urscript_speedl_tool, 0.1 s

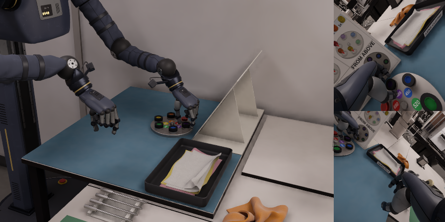R -185 546 1061, 0 100 0, 95 0 -31, 29, tips 15 17 125, 15 77 125, 6 44 74, -10 40 66, -21 39 59. L 83 633 1288, 4 100 4, -76 0 65, 27, tips 15 -18 125, 15 -76 126, 6 -44 74, -10 -41 65, -22 -39 59. Base. Camera 670, 1 41 91, 100 -2 0

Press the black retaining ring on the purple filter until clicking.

speedl(in_tool([0.000, 0.000, 0.000, 0.00, 0.00, 0.00]), a=5) # right
rq_move(178) # right
set_thumb([0.000, 0.000, 0.000]) # right
set_index([0.000, 0.000, 0.000]) # right
set_middle([0.000, 0.000, 0.000]) # right
set_ring([0.000, 0.000, 0.000]) # right
set_little([0.000, 0.000, 0.000]) # right
speedl(in_tool([-0.001, 0.000, -0.034, 0.00, 0.00, 0.00]), a=5) # left
rq_move(184) # left
set_thumb([0.000, 0.000, 0.000]) # left
set_index([0.000, 0.000, 0.000]) # left
set_middle([0.000, 0.000, 0.000]) # left
set_ring([0.000, 0.008, 0.010]) # left
set_little([0.000, 0.000, 0.000]) # left
set_base([0.000, 0.000, 0.00])
